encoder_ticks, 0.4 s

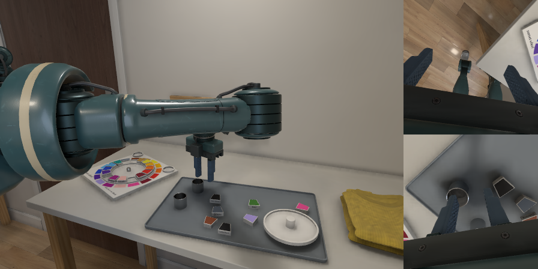R joints 86 84 -97 104 -93 79 63, 384 -450 66, 0 0 -100, -68 -74 -1, 39. L joints 103 35 -93 89 -79 95 -126, 498 161 221, 0 0 -100, 0 -100 0, 110. Torso joints 395. Base. Camera -356 -425 450, 95 -2 -32, -3 -100 -2
3022,3006,942,3236,988,2943,2765,39,3221,2450,995,3063,1145,3130,617,110,395,0,0,2048

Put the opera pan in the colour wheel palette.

2994,3119,963,3130,1019,2934,2520,39,3221,2449,995,3063,1145,3131,617,110,395,0,0,2048
